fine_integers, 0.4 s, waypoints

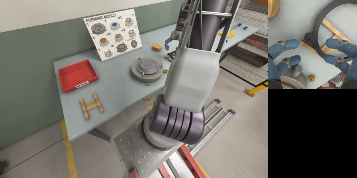R 691 -488 73, 1 0 -100, -78 -63 -1, 49, tips 18 -32 132, 18 32 131, -18 32 131, -18 -32 131. Base. Camera 284 151 490, 48 -31 -82, -54 -84 0
69054,-48812,7349,-28301,13512,-76,4893,1838,-3249,13157,1842,3244,13117,-1842,3249,13131,-1842,-3232,13123,0,0,0

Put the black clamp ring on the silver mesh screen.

68823,-48480,1452,-27427,13073,846,4939,1838,-3226,13177,1842,3309,13124,-1842,3314,13128,-1842,-3308,13137,3,-2,-1
